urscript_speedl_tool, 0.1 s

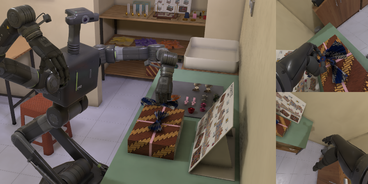R -290 496 1116, 0 100 0, 87 0 -49, 96, tips 15 -12 123, 21 106 124, 4 106 125, -13 107 122, -28 104 102. L 114 795 1447, -1 100 0, 25 0 97, 10, tips 17 -29 107, 18 -63 108, 7 -44 65, -10 -42 58, -22 -41 53. Base. Camera 977, 1 45 89, 100 -1 0

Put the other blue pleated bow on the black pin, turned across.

speedl(in_tool([0.004, -0.001, -0.002, 0.00, 0.00, 0.00]), a=5) # right
rq_move(0) # right
set_thumb([0.000, 0.000, 0.000]) # right
set_index([0.000, 0.000, 0.000]) # right
set_middle([0.000, 0.000, 0.000]) # right
set_ring([0.000, 0.000, 0.000]) # right
set_little([0.000, 0.000, 0.000]) # right
speedl(in_tool([-0.005, 0.000, 0.002, 0.00, 0.00, 0.00]), a=5) # left
rq_move(255) # left
set_thumb([0.000, 0.000, 0.000]) # left
set_index([0.000, 0.000, 0.000]) # left
set_middle([0.000, 0.000, 0.000]) # left
set_ring([0.000, 0.000, 0.000]) # left
set_little([0.000, 0.000, 0.000]) # left
set_base([0.000, 0.000, 0.00])
